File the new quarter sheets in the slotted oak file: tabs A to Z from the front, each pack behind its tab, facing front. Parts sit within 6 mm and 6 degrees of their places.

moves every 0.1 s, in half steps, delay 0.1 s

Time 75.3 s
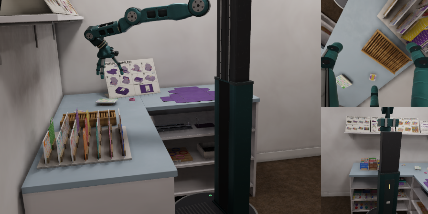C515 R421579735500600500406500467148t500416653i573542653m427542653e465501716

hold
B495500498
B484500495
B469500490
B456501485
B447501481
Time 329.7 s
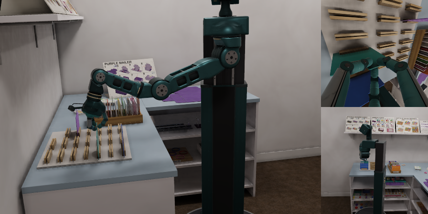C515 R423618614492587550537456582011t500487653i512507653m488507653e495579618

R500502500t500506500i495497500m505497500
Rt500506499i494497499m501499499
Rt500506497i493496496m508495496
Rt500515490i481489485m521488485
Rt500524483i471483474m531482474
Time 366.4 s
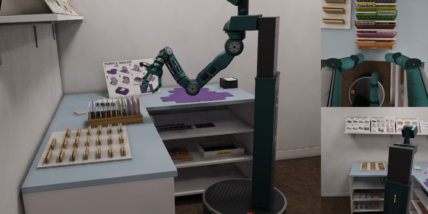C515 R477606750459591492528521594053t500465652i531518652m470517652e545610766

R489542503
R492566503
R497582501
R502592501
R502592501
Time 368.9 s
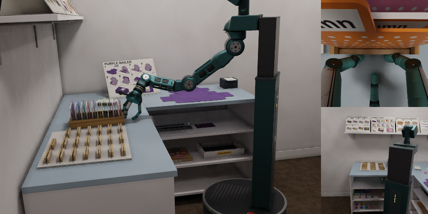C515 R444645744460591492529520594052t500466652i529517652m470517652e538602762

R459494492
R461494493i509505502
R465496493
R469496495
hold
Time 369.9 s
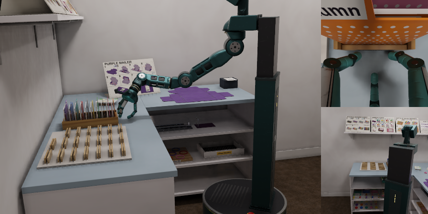C515 R439642744459591492528521594063t500458654i538522654m470517652e533596761

R522426505t500505499i497498499m500500501
R524412506t500502499i497498499m501499500
R525404504t500499501i501500501m496502501
R527402505
R528402506
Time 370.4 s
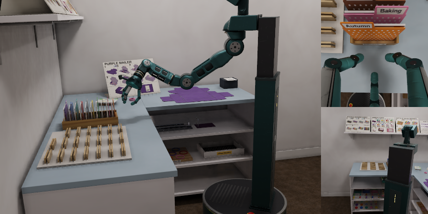C515 R446620745458590492528521594053t500465652i531518652m471516652e535599762

R527404505
R522418505
R516438504
R508466502
hold
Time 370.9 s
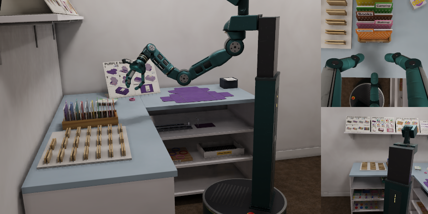C515 R452599746458591492528521594053t500465653i530517653m470517652e532593763

hold
hold
hold
hold
hold
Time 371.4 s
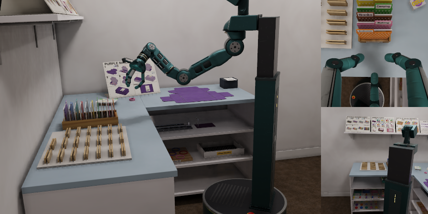C515 R452598746459591492528521594053t500465653i530517653m470517652e531592763

hold
hold
hold
hold
hold
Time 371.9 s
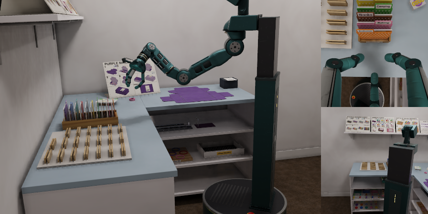C515 R452598746459591492528521594053t500465653i530517653m470517652e531592763

done
